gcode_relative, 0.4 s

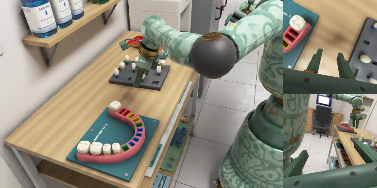R 304 -84 136, -18 98 -10, 89 20 41, 110. L 456 452 100, 30 18 -94, 51 -86 0, 36. Camera -36 970 589, 54 -58 -61, -77 -64 -7

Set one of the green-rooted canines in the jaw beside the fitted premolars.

T2 G91 G1 X38.2 Y-73.4 Z-6.2 A0.1 B0.2 C-6.8 S36.4
